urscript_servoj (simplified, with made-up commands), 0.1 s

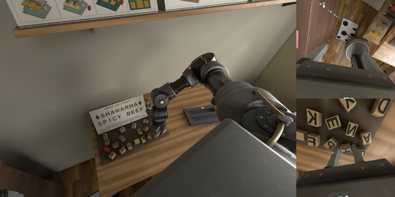R joints 75 44 -117 111 -57 -24 -46, 390 -304 33, 0 0 -100, 33 -94 0, 38. L joints -59 140 26 128 -42 -4 163, 399 345 204, 0 0 -100, 0 -100 0, 110. Torso joints 848. Base. Head -35 47. Camera 116 -46 743, 56 -39 -73, -57 -82 0
right: servoj([1.3004, 0.7646, -2.0507, 1.9390, -0.9926, -0.4108, -0.8099])
right: rq_move(167)
left: servoj([-1.0290, 2.4516, 0.4496, 2.2378, -0.7338, -0.0771, 2.8435])
left: rq_move(0)
set_torso([0.848])
set_base([0.000, 0.000, 0.0000])
set_head([-0.6094, 0.8229])

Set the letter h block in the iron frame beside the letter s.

right: servoj([1.2965, 0.7628, -2.0513, 1.9320, -0.9880, -0.4107, -0.8245])
right: rq_move(206)
set_base([0.000, 0.000, 0.0001])
